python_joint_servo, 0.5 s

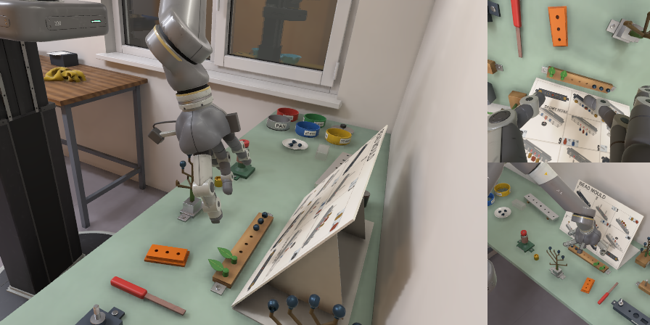R joints -16 64 -46 106 -72 -48 6, 634 -175 154, 31 1 -95, -12 99 -3, 71, tips 0 -56 176, 30 122 160, 0 38 178, -30 125 157. Torso joints 941. Camera 796 -663 494, -22 86 -46, 95 29 9
arm.servo_j([-0.283, 1.118, -0.799, 1.844, -1.253, -0.836, 0.101])
arm.gripper.move(0.071)
arm.move_thumb(0.000, -0.056, 0.176)
arm.move_index(0.030, 0.122, 0.160)
arm.move_middle(0.000, 0.038, 0.178)
arm.move_ring(-0.030, 0.125, 0.157)
torso.move(0.941)

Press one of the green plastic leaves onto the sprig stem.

arm.servo_j([-0.163, 1.279, -0.677, 1.738, -0.860, -0.703, 0.067])
arm.gripper.move(0.033)
arm.move_thumb(0.000, -0.035, 0.176)
arm.move_index(0.030, 0.125, 0.157)
arm.move_middle(0.000, 0.020, 0.178)
